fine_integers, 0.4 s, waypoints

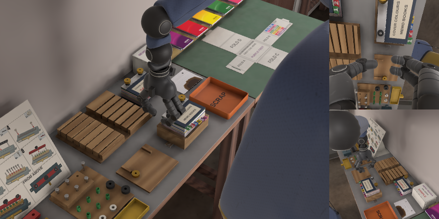R 644 -19 939, -1 0 -100, -94 -33 1, 30, tips 0 -27 158, 15 26 160, -15 25 160. Base. Camera -296 657 2028, 59 -44 -67, -59 -81 0
64352,-1858,93932,25543,-18156,-70,2991,0,-2707,15849,1517,2558,15993,-1517,2512,15960,0,0,0

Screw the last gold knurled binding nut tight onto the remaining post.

59943,8270,93914,28925,-12159,-21,2994,0,-2757,15872,1517,2634,16015,-1517,2524,15952,-2,7,6
